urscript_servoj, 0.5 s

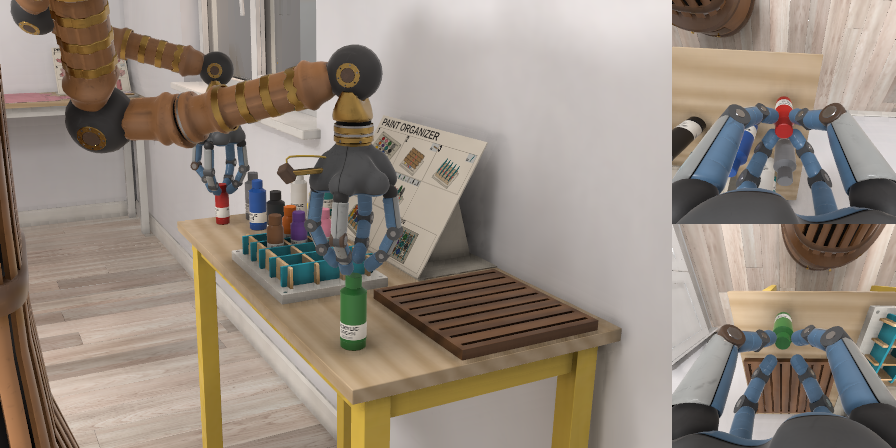R joints 91 -32 -67 122 -31 -106 -86, 463 -239 968, 0 0 -100, 65 76 0, 37, tips 0 -29 179, 28 0 179, 0 28 179, -28 0 179. L joints 99 62 -118 106 54 -74 -20, 438 539 915, 0 0 -100, -79 62 0, 27, tips 0 24 179, 24 0 179, 0 -23 179, -24 0 179. Torso joints 582. Base. Camera 20 -1302 1351, 35 90 -27, 93 -36 0
servoj([1.5842, -0.5600, -1.1739, 2.1287, -0.5357, -1.8488, -1.4980]) # right
rq_move(206) # right
set_thumb([0.000, -0.029, 0.179]) # right
set_index([0.028, 0.000, 0.179]) # right
set_middle([0.000, 0.028, 0.179]) # right
set_ring([-0.028, 0.000, 0.179]) # right
servoj([1.7351, 1.0851, -2.0550, 1.8474, 0.9444, -1.2963, -0.3427]) # left
rq_move(219) # left
set_thumb([0.000, 0.024, 0.179]) # left
set_index([0.024, 0.000, 0.179]) # left
set_middle([0.000, -0.023, 0.179]) # left
set_ring([-0.024, 0.000, 0.179]) # left
set_torso([0.582])
set_base([0.000, 0.000, 0.0000])

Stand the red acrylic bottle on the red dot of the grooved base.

set_middle([0.000, 0.029, 0.179]) # right
set_ring([-0.029, 0.000, 0.179]) # right
rq_move(247) # left
set_thumb([0.000, 0.013, 0.174]) # left
set_index([0.007, 0.000, 0.172]) # left
set_middle([0.000, -0.006, 0.172]) # left
set_ring([-0.006, 0.000, 0.172]) # left
set_base([0.000, 0.000, 0.0002])
